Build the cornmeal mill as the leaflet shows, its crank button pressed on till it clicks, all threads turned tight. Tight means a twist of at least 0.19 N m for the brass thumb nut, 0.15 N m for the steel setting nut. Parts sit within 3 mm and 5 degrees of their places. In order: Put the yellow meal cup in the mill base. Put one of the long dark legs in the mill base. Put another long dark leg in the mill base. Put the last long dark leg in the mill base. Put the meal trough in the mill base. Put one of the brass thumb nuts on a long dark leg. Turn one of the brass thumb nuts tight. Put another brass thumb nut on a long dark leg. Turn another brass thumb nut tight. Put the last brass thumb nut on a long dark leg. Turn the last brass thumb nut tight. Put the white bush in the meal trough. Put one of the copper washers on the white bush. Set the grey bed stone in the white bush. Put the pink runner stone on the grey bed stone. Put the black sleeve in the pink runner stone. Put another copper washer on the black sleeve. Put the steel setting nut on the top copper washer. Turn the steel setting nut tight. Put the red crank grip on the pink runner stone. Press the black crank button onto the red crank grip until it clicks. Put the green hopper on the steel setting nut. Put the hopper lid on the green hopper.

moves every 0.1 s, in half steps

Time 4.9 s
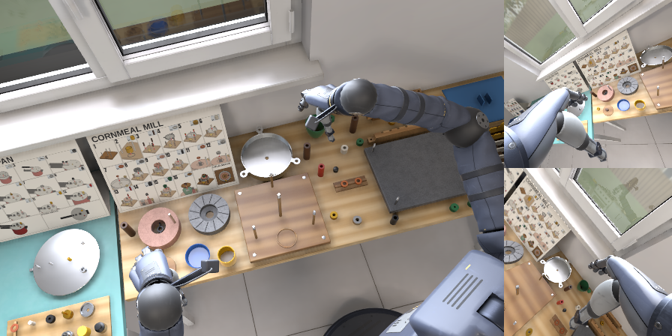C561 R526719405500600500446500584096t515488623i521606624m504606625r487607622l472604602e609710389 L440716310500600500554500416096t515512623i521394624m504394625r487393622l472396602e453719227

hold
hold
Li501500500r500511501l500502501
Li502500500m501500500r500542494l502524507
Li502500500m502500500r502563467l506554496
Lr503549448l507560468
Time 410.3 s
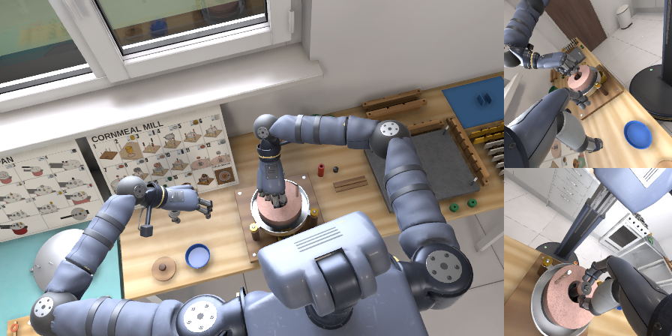C561 R499777383500600500504500400025t515526624i524567625m506566625r490540566l479539559e567713385 L438769366500600500402500480070t515496625i523410626m507411626r490460566l479461560e382714292

Rt500504500i500496500m500495500
Rt500499500i500496500m500495500
Rm500500499
Rt501511497i499497499m500495497
Rt503528491i498489496m499487494r500500498l500501498
Rt504536485i497484494m499482492r500500497l501500497
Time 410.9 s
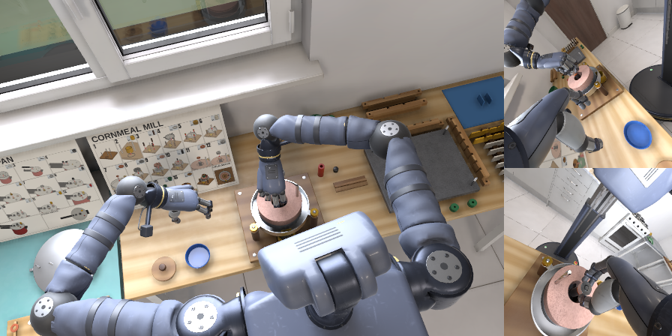C561 R499777383500600500504500400020t515529624i524564625m506563625r490540565l479539559e567713385 L438769366500600500402500480070t515496625i523410626m507411626r490460566l479461560e382714292

Rt503529489i498487495m499485493l501500497
R500498500500504500500i498486495r500500497l501501498
R500500500500516500500r500500497l500500498
R500500500500528500500t504531487i497485495m499484493r500500497l500500498e523498502
R502498501500540500500t505535485i497483494m499481492r500500497l500500498
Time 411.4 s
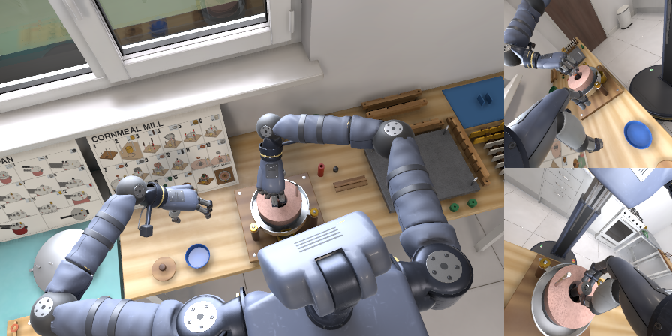C561 R499777383500600500493500400019t513529624i524563625m506563625r490540560l479539555e569713386 L438769366500600500402500480070t515496625i523410626m507411626r490460566l479461560e382714292

R502500501500548500500t507539482i497481493m500479490l500501498
R500500500500552500500t509538481r500501498l500501498e551496500
R504500500500552500500t510538481m498479489l500501498
R510498502500552500500t511539481r499501498
R509498499500552500500e551492495
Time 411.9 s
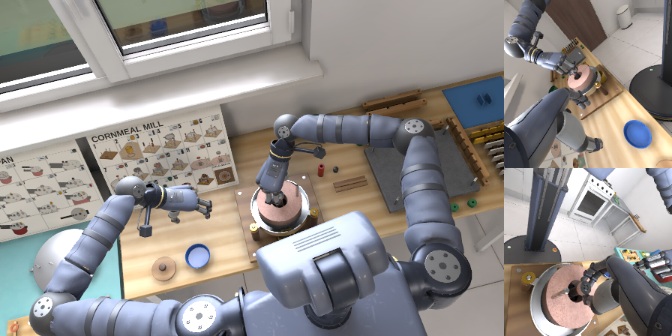C561 R498777383500600500448500415014t507533622i526563625m505560624r490541557l479541552e582713385 L437770366500600500402500480070t515496625i523410626m507411626r490460566l479461560e382714292

R507498498500552500500t516536482i494480492m500482491r499501499l500501499e549482495
R506498496500548500500
R508498496500540500500t520534483i494478491m502484492r500502499
R512498492500530500500t519531484i496475489m502492495
Rt512532483i499476491m500490495
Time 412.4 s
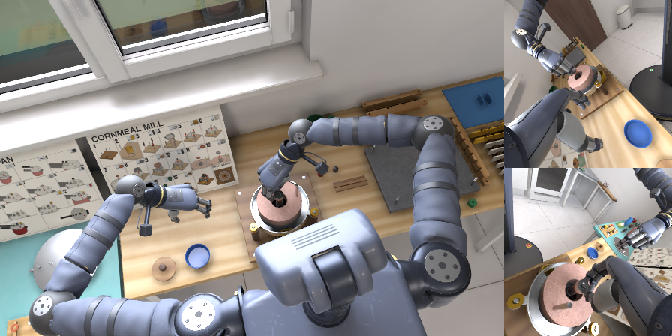C561 R498777385499600500418499442003t508540621i519565625m506550620r490543556l478542551e591710384 L437770366501600500402501480070t515496625i523410626m507411626r490460566l479461560e382714292

R514498484499504497500
hold
R514500484t512533483i495475491m498488494
Rt508523490i496483495m498492496
Rt502506498i500496499m500498499
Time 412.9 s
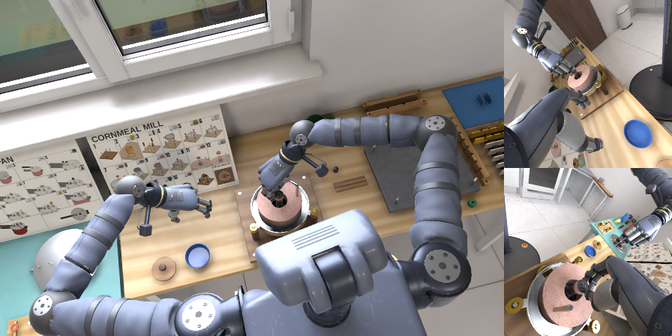C561 R498777385499600500416499445002t506540621i522565626m506550621r490543556l478542551e592709384 L437770366500600500402500480070t515496625i523410626m507411626r490460566l479461560e382714292

Rt501499500i503501500m501501500
Rt502498499i501502499m502502499
Rt501497500i501502499m501504500
Rt502494500i500504499m501508501r500500501l500500501
Rt505484502i500511499m501521503r500498504l500498504
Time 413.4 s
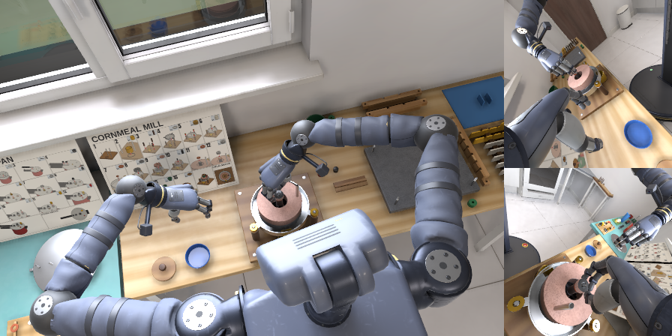C561 R498777385499600500417500445011t507536621i526569625m506553621r490543556l478542551e592709384 L437770366500600500402500480070t515496625i523410626m507411626r490460566l479461560e382714292

Rt506485503i499511500m501525504r500499503l500499503
Rt505490502i498505500m500527504r500498506l501498505
R503498492502498501500t503496501i498497500m499511501r500500504l501500503
R499500502502490501500i499494500m499498501r500500504l500500503
R498502506500468500500m500493501r500500502l500500502
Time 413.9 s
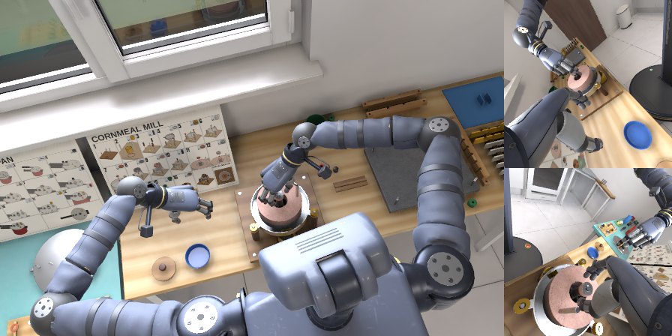C561 R499777383500600500419500442041t514521624i524575625m506579625r490541563l478540557e592710384 L438769365500600500402500481070t515496625i523410626m507411626r490460566l479461560e382714292

R499502504500440500500r500500502e452516508
R498500499500416500500l500500501
R496500499501406498500r500500501l501500501e410510507
R496500499501414498500r500499501
R496498499498436499500
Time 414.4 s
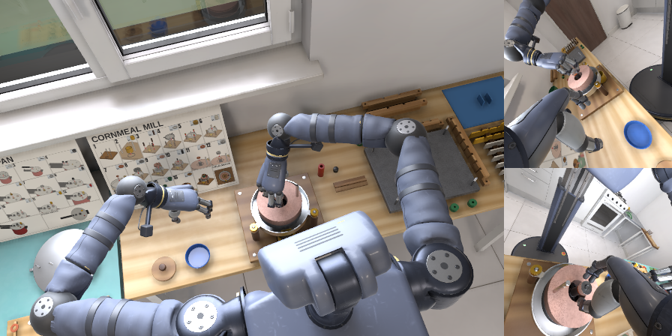C561 R499777383500600500478500403038t514520624i524573625m506574626r490541565l479540559e574713386 L437769366500600500402500480070t515496625i523410626m507411626r490460566l479461560e382714292

R501500498498468499500l500499501
R502500501
hold
Rt501504501i500495500m500495500
hold
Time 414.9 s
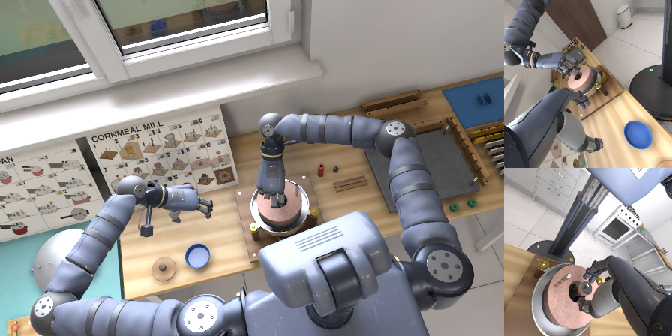C561 R499777383500600499492499400036t514521624i524572625m506572626r490540566l479539560e570714386 L438769366500600500402500480070t515496625i523410626m507411626r490460566l479461560e382714292

Rt501504500i500495500m500494500
Rt500505500i500495500m500494500
Rt500505500i500495500m500494500
Rt500504500i500495500m500494500
Ri500498499m500498499
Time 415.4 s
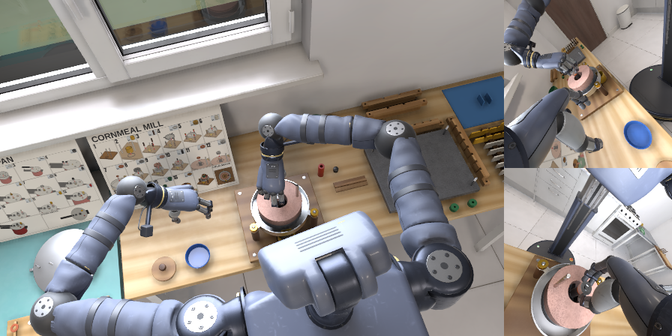C561 R499777383500600499491499400023t515527625i524565626m506564626r490540566l479539560e570714386 L438769366500600500402500480070t515496625i523410626m507411626r490460566l479461560e382714292

R500500500t502519494i498491497m499491496r500500498l500501498
Rt504534486i497484494m499484492r500500497l501500497
Rt505541479i497479492m499480489r500500497l501501497
R501498498500502500500t505539481r500500497l501501497
R501498498500514500500t506539481i496478492m499479490r500500497e515490501
R501498498500528500500t506539480r500500497l500500498
